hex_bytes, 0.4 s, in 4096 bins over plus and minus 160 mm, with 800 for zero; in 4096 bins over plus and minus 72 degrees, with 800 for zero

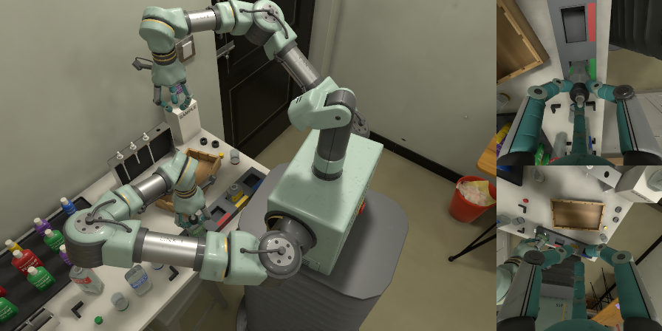R -220 687 807, 0 100 0, 73 0 68, 24, tips 0 -20 146, 17 10 146, -17 10 147. L -181 947 584, 0 100 0, 96 0 -27, 22, tips 0 19 146, 16 -10 146, -17 -9 146. Base. Camera 1958, -1 77 64, 100 2 0

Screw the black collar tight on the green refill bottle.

7FE8057FF800800800D4F800800800800800800800800800804807858805806A13F3F8007F37FA8008017FF7FD7FA7FF800800800
